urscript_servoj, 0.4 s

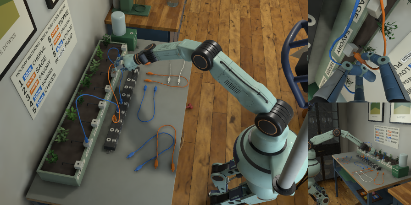R joints 30 54 64 87 28 -102, 747 -320 963, 83 2 -56, 56 2 83, 20, tips 0 27 104, 13 6 145, -12 6 145. Torso joints 275. Base. Camera 342 780 2072, 11 -63 -77, -98 -17 1
servoj([0.5252, 0.9454, 1.1119, 1.5140, 0.4910, -1.7783])
rq_move(219)
set_thumb([0.000, 0.027, 0.104])
set_index([0.013, 0.006, 0.145])
set_middle([-0.012, 0.006, 0.145])
set_torso([0.275])
set_base([0.000, 0.000, 0.0000])

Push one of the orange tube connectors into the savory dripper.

servoj([0.5240, 0.9585, 1.1106, 1.5339, 0.4892, -1.7998])
rq_move(245)
set_index([0.002, 0.003, 0.140])
set_middle([-0.002, 0.004, 0.140])
